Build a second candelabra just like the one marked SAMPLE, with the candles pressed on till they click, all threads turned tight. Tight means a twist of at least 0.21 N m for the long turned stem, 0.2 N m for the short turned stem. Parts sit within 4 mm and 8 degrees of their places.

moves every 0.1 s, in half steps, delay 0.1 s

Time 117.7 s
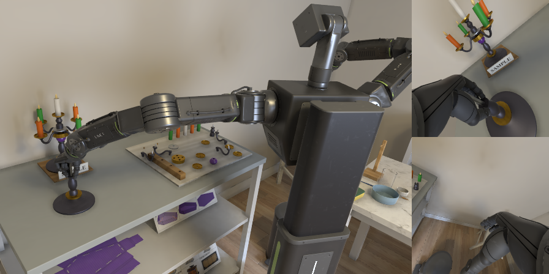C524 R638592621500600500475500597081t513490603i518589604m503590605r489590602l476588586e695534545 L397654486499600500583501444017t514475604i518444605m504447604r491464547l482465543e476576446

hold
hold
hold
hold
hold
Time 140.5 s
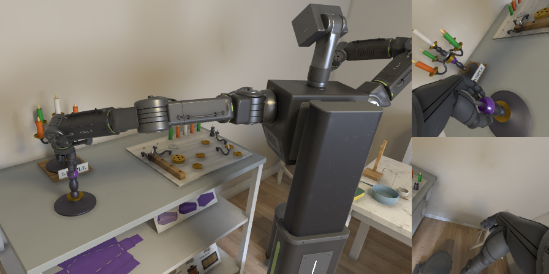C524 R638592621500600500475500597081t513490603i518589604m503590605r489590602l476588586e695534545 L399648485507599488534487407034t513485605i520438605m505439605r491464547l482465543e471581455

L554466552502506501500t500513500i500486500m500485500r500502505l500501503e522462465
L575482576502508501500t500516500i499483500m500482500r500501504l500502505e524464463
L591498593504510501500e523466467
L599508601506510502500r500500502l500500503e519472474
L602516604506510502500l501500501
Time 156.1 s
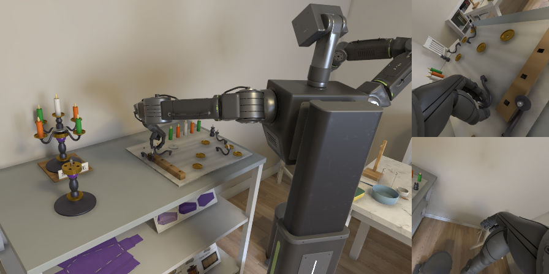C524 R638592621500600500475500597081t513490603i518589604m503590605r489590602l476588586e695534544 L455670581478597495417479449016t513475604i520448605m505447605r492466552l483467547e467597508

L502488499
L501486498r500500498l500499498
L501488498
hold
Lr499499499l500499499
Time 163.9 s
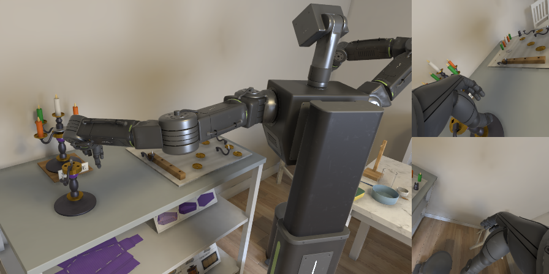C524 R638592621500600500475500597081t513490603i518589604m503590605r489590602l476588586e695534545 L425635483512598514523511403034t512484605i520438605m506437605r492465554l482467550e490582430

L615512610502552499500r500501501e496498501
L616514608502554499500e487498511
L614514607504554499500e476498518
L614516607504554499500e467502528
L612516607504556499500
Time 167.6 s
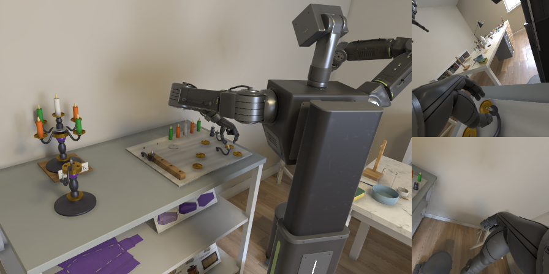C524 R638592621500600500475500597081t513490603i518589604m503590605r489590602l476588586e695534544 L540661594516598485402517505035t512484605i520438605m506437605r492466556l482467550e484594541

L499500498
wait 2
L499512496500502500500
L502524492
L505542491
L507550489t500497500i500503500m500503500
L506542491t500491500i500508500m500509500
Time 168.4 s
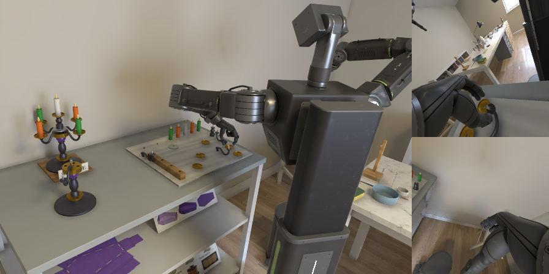C524 R638592621500600500475500597081t513490603i518589604m503590605r489590602l476588586e695534544 L540663593516598485402517506035t512484605i520438605m506437605r492466556l482467550e485596541

Lt500497500i500501500m499501500
Lt501492499i500503500m499503499r500500498l500500499
Lt500497500i500504500m500504500r499500500l500500501
Lt500496500m500505500l500500501
L499500498t500498500i500504500m500504500r500500501
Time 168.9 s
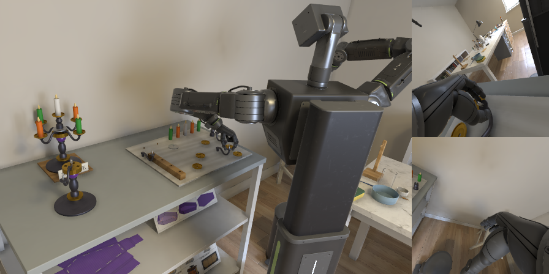C524 R638592621500600500475500597081t513490603i518589604m503590605r489590602l476588586e695534544 L541669592516598485402517506020t513476604i520443605m505443605r492466555l482467549e486599542

Lt500497499i500501499m500500499l501500500
Lt500493498i500502499m500502499r500500498l501500498
Lt500493498
Lt500493498i499504499m500504498r500500497l501500498
Lm500505498l501500498
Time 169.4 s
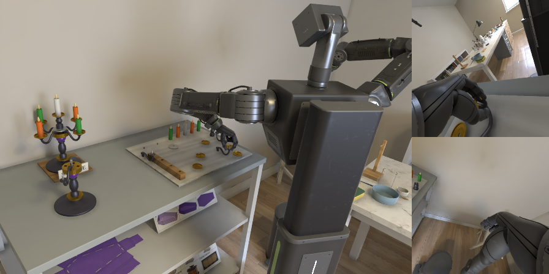C524 R638592621500600500475500597081t513490603i518589604m503590605r489590602l476588586e695534544 L541669592516598485402517506017t513474604i520446605m505444605r491466554l482467549e486599542

Lr500500498
Lm500504499r500500498l500500498
L501498498r500500498l500500498
L501496498
L501492498i500503500r500500498l500500498
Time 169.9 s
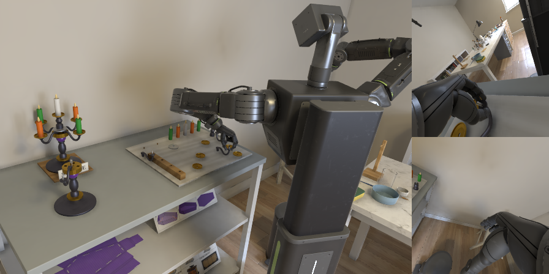C524 R638592621500600500475500597081t513490603i518589604m503590605r489590602l476588586e695534544 L541669592516598485402517506016t513475604i520447605m505445605r492467551l482467546e486599541

L501488498
L501486498
hold
Lr500499499l500499499
hold
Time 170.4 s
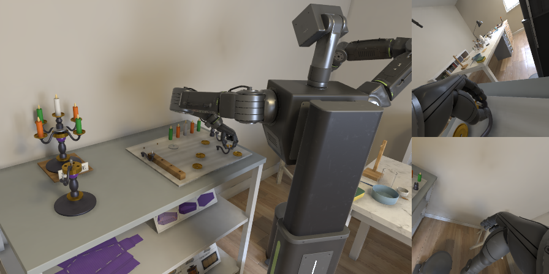C524 R638592621500600500475500597081t513490603i518589604m503590605r489590602l476588586e695534544 L541668593516598485402517506016t513475604i520447605m505445605r492467549l482467544e486598541

hold
L499490498e499492502
L495478495r500499499l500499500e493482496
L481464487502492501500e474472481
L458452472502480501500e450464449
L428448453502468501500e427456416
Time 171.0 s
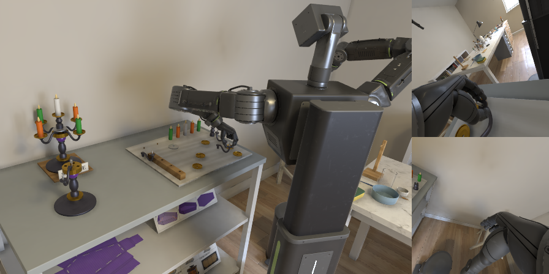C524 R638592621500600500475500597081t513490603i518589604m503590605r489590602l476588586e695534544 L540665592516598485402517505016t513475604i520447605m505445605r492465548l482465543e484596541

L401446438504458501500
L386450430503452503500t501492498m500505498r499499499
L383454427503448503500t501491497i499504498
L387460428501448502500t501490497m499506498l500500499
L391464429501448502500
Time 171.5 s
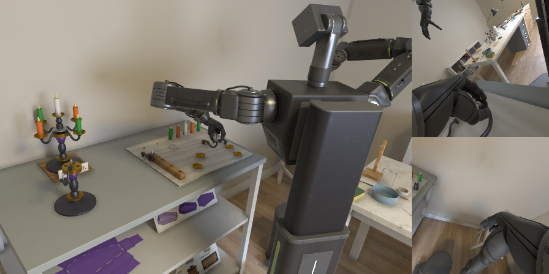C524 R638592621500600500475500597081t513490603i518589604m503590605r489590602l476588586e696534544 L522655582517598492403515479016t513474604i520447605m506445605r491464547l482465543e469588519

L394468432501448502500
L396470434501448504500m500505498
L397472435503446505500
L401474438503446505500
L403476437501446504500
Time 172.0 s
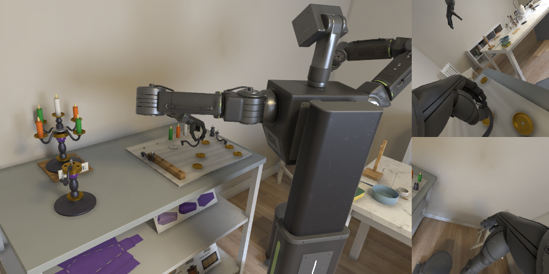C524 R638592621500600500475500597081t513490603i518589604m503590605r489590602l476588586e695534544 L501649569517599500417514447015t513474604i520447605m505445605r491464547l481465542e463585490

L405476439501448504500
L405478439501448504500
L406478441501448504500e529500402
L406478441498448506500t500492498i500503499e531504407
L407478439498446506500t500493499i500502500m500504499
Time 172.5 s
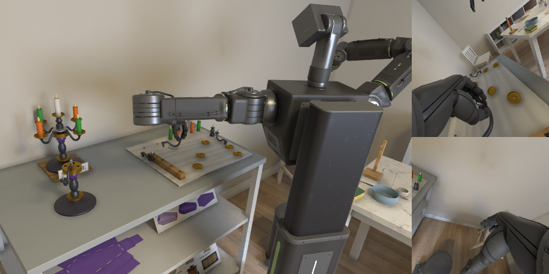C524 R638592621500600500475500597081t513490603i518589604m503590605r489590602l476588586e695534544 L482645558513599507440513421015t513474604i520447605m505445605r491464547l481465542e466583468

L406478441498446506500t500494499
L407480439498446506500t500493498
L408480442498448506500
L406480441498448506500
L406482441498448506500
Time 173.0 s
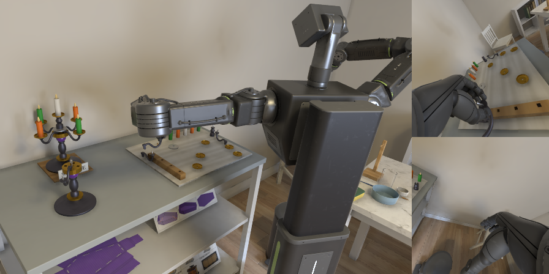C524 R638592621500600500475500597081t513490603i518589604m503590605r489590602l476588586e695534544 L463641547506599509472511405016t513474604i520447605m505445605r491464547l481465542e472583453

L404480441498446506500
L405480439498446506500
L403480438497446503500
L401480438497446503500t500492498i499503499m500505498e517492476
L399482437497446505500t500491498i499504499e512488485
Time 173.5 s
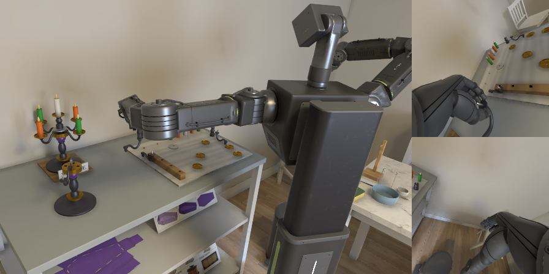C524 R638592621500600500475500597081t513490603i518589604m503590605r489590602l476588586e695534545 L444638536500600509507509401016t513474604i520447605m505445605r491464547l481465542e477580445

L397482437497446505500t500490497m500506497e509488488
L394482434497448505500t500489497i499505499m500507498
L388482432497448505500
L384484429495448505500
L379484428495446503500
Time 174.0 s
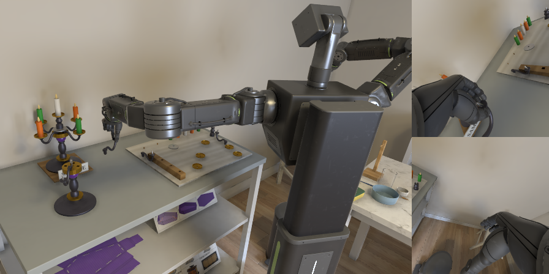C524 R638592621500600500475500597081t513490603i518589604m503590605r489590602l476588586e695534544 L423634524496600506541507409015t513474604i520448605m505445605r491464547l481465542e479578442

L379488426495448503500
L390494433495454503500
L409500444497464503500
L442504463497476503500
L470502480
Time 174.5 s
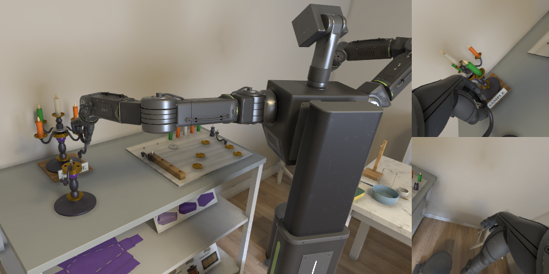C524 R638592621500600500475500597081t513490603i518589604m503590605r489590602l476588586e695534544 L402633512493600502567506426015t513474604i519448605m505446605r491464547l481465542e476577447

L490500491
Lt500493498i500502499m501505498
hold
hold
hold
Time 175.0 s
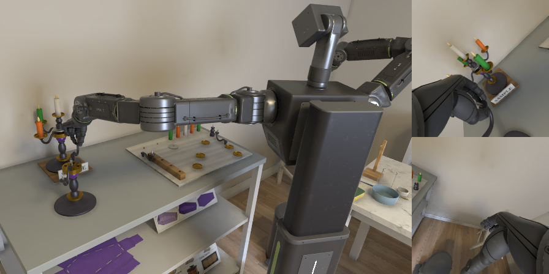C524 R638592621500600500475500597081t513490603i518589604m503590605r489590602l476588586e695534544 L396633508492600500572506431016t513475604i520448605m505445605r491464547l481465542e475577448

hold
L504498499
L506498500
hold
hold
hold
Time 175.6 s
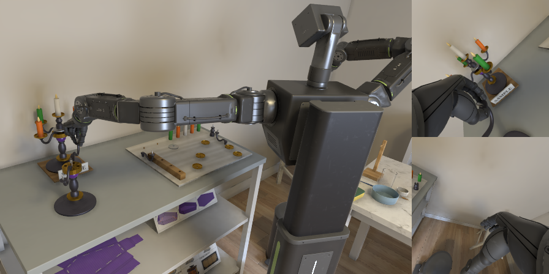C524 R638592621500600500475500597081t513490603i518589604m503590605r489590602l476588586e695534544 L397633508492600500572506431016t513475604i520448605m506445605r491464547l481465542e475577448

hold
L502502499496500501500
L502506501493500504500
L502510501488500505500
L503514503488500505500
L502518501491500504500
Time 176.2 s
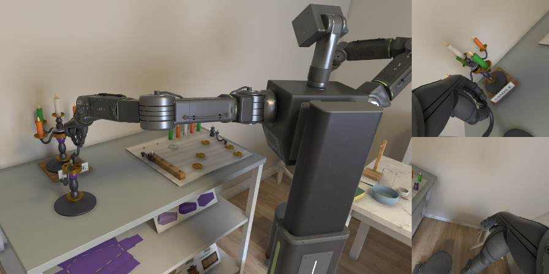C524 R638592621500600500475500597081t513490603i518589604m503590605r489590602l476588586e695534544 L397634508491600497572505431016t513475604i520448605m506445605r491464547l481465542e475576449

L502520501
L502524499
L503524497
L503518497
hold
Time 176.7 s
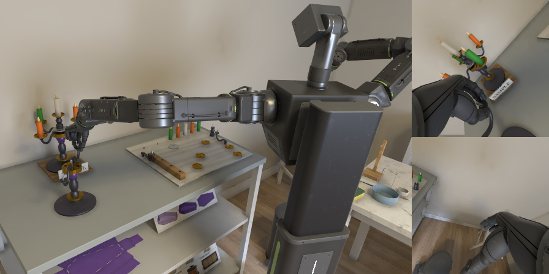C524 R638592621500600500475500597081t513490603i518589604m503590605r489590602l476588586e695534544 L397639508489599493572503431016t513475604i520448605m506445605r491464547l481465542e474576450

hold
hold
hold
L502500499t500496499i500501500m500503499
Lt501500500i500501500m500501500
Lt500501500i500499500m500499500
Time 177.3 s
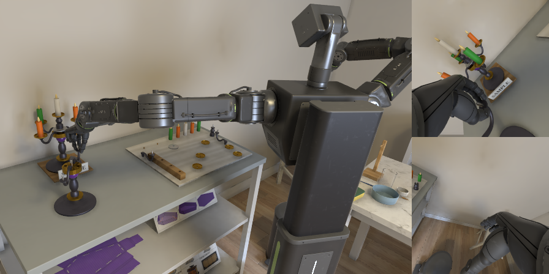C524 R638592621500600500475500597081t513490603i518589604m503590605r489590602l476588586e695534544 L397640508489599493572503431017t513475604i520447605m506445605r491464547l481465542e474576450

L502496499t500501500i500498500m500498500
L502488499t500502500i500497500m500497500
L504480501t500499500i499500500m500500499
L514470510498498499500t500505500i500495500m500496500r500500501l500500501e501500496
L528468526499496498500t500506500i500493500m500494500r500501503l500501503
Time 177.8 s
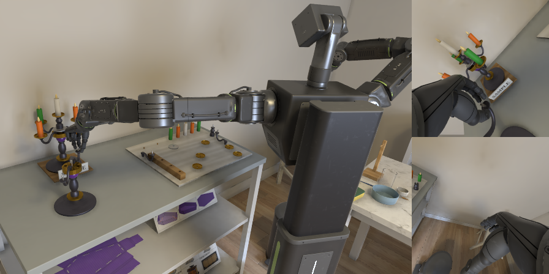C524 R638592621500600500475500597081t513490603i518589604m503590605r489590602l476588586e695534544 L397639509489599493572503431020t513477604i520445605m506443605r491464547l481465542e474576450

L552480551497494495500l501502505
L575496574496492493500t500504500i500496500r500501505l501501503
L593516593495492488500
L601532602495490488500r500500503l500500501
L602542604495490486500l500500501
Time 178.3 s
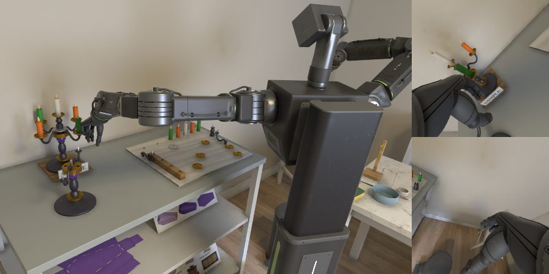C524 R638592621500600500475500597081t513490603i518589604m503590605r489590602l476588586e695534544 L409637521494599490575498434034t513484604i520438605m506437605r491466552l482467547e473575451

L603548602495488486500m499500500r500500502l500500501
L601550602498488485500l500500501
L601552602498488485500l500500501
L601554602498488485500r500500501l500500501
L601554602496488484500l501500501
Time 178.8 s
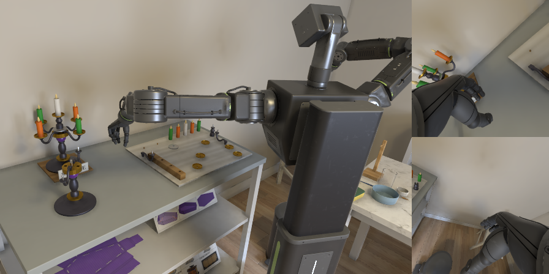C524 R638592621500600500475500597081t513490603i518589604m503590605r489590602l476588586e695534544 L428647541504599487579489440034t513484604i520438605m505437605r491466554l481467548e468577462

L601554602495488486500r500501501
L599554599497488487500l501500501
L591548591499490489500
L579540577498492491500
L554526552
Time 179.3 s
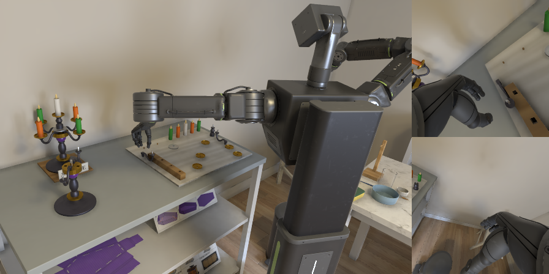C524 R638592621500600500475500597081t513490603i518589604m503590605r489590602l476588586e695534544 L447658560514598486582480447034t513484604i520438605m505437605r491467556l482467550e463585480

L532512527
hold
hold
hold
hold
hold
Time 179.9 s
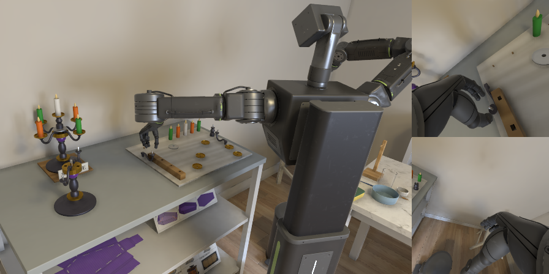C524 R638592621500600500475500597081t513490603i518589604m503590605r489590602l476588586e695534544 L453660565516598485583478448034t513484604i520438605m505437605r491467556l482467550e463588487

hold
L501512498
L501526496
L504544493
L506552491t500497500i500502500m500503500e500508515
L508544492t500492500i500508500m500509500
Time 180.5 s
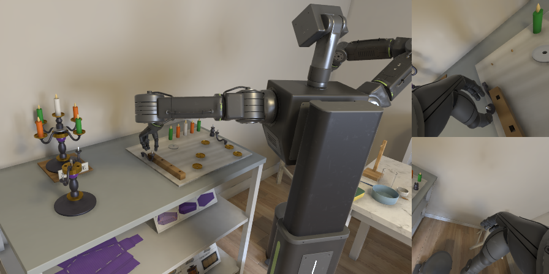C524 R638592621500600500475500597081t513490603i518589604m503590605r489590602l476588586e695534544 L453665565516598485583478448034t513484604i520438605m505437605r491467556l482467550e463589488

L505526495t500498500i500501500m500501500
Lt500493499i500503500m500503499r500500499l500500499
Lt500497500i500503500m500504500r500499500l500501500
Lt500496500i500505500
Lt500497500i500505500m500505500l500500501
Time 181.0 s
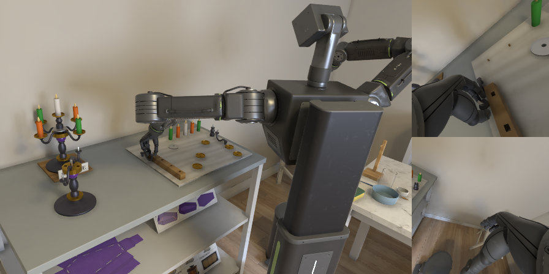C524 R638592621500600500475500597081t513490603i518589604m503590605r489590602l476588586e695534544 L454669564516598485583478448020t513477604i520444605m505444605r491466555l482467549e463590489

Li500501499m500501499
Lt500493498i499502499m500502498r500500498l500500499
Lt501489497i499504499m500504498l501500498
Li499505499r500500497
Lt501490497i499506498m500505498l501499498
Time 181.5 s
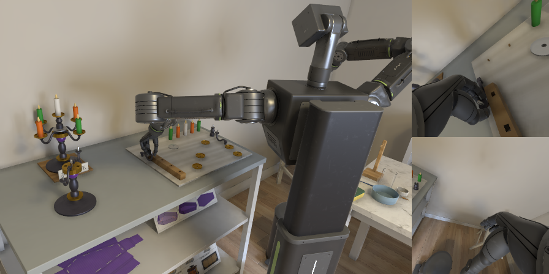C524 R638592621500600500475500597081t513490603i518589604m503590605r489590602l476588586e695534544 L453669564516598485583478448017t513475604i520445605m505446605r491466554l482467549e463590489

Lr500500498l501500498
Lr500500498l500500498
Lm500505499r500500498l500500498
L501496498
L501492498r500500498l500500498
L501488498
L502486499
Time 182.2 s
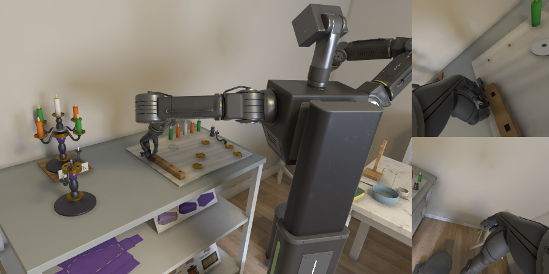C524 R638592621500600500475500597081t513490603i518589604m503590605r489590602l476588586e695534544 L453669564516598485583478448016t513474604i520446605m505446605r492466550l482467545e463589489

Lt500490497i500506499r500499498l500499499
L502492499
hold
hold
hold
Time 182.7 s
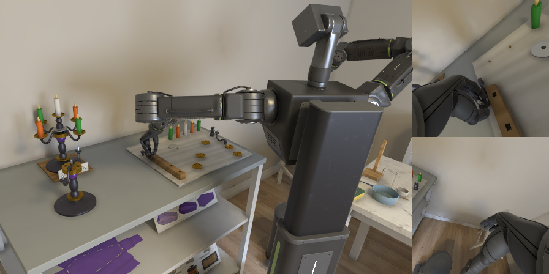C524 R638592621500600500475500597081t513490603i518589604m503590605r489590602l476588586e695534544 L454668564516598485583478448016t513474604i521446605m505446605r492465548l482466543e463589488

L501486498r500499499l500499499
L501474498
L501462498
L502456494
L494444478502494501500
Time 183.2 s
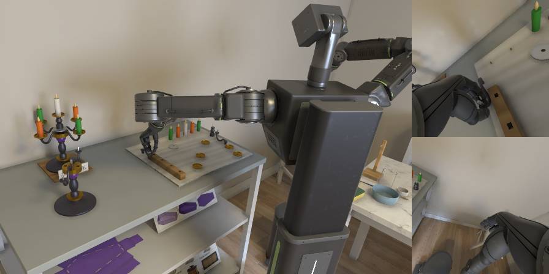C524 R638592621500600500475500597081t513490603i518589604m503590605r489590602l476588586e695534544 L453664564516598485583478448016t513474604i521446605m505446605r492464547l482465543e463588487

L483432454503484503500
L471426422505474505500
L460424394506466508500
L453428373508460510500t502490498
L450434364508454510500
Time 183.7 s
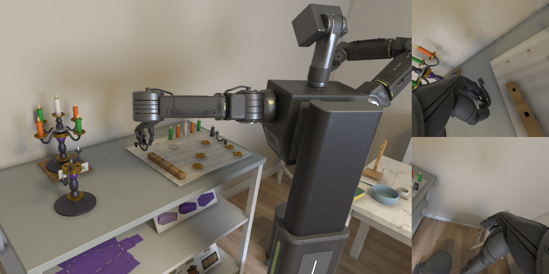C524 R638592621500600500475500597081t513490603i518589604m503590605r489590602l476588586e695534544 L449651552515598490590482459016t513474604i521446605m505446605r492464547l482465542e464583476

L449440360507452512500e542466383
L449446358505450514500e548470391
L450452356505448514500e554462401
L449456353503448513500e555454413
L447456353502450515500e557436426
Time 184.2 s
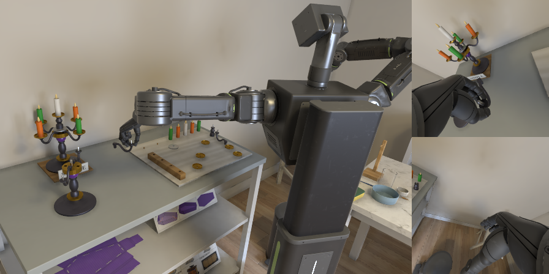C524 R638592621500600500475500597081t513490603i518589604m503590605r489590602l476588586e695534544 L438640526508600499599492490016t514474604i521446605m505446605r492464547l482465542e472575453

L446456355502452515500e560438433
L446464355500454515500
L447468359501456513500
L453482375499464510500
L464494397498472508500
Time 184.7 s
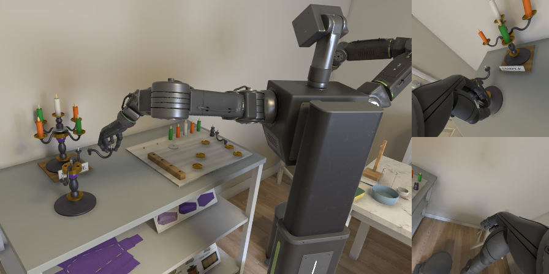C524 R638592621500600500475500597081t513490603i518589604m503590605r489590602l476588586e695534544 L428634501500600502598500519016t514474604i521446605m505446605r492464547l482465542e483565440

L477500434
L489502464
L497500487499496502500
L501500496
hold
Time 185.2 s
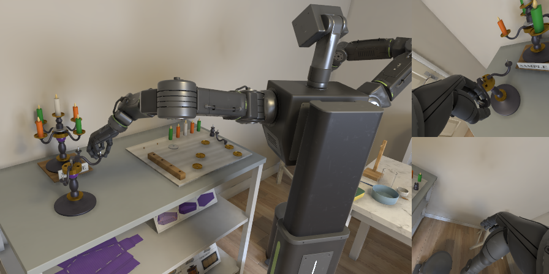C524 R638592621500600500475500597081t513490603i518589604m503590605r489590602l476588586e695534544 L423633487496600501595503531016t514474604i521446605m505446605r492464547l482465542e488563436

hold
L502510499501504498500
L504522499501506498500
L504528499
L502526499
L502526501
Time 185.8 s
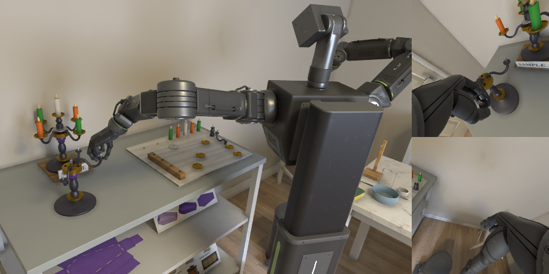C524 R638592621500600500475500597081t513490603i518589604m503590605r489590602l476588586e695534544 L423636487497600501596502529016t514474604i521446605m505446605r492464547l482465542e487563436

L502524499
L502518499
hold
hold
hold
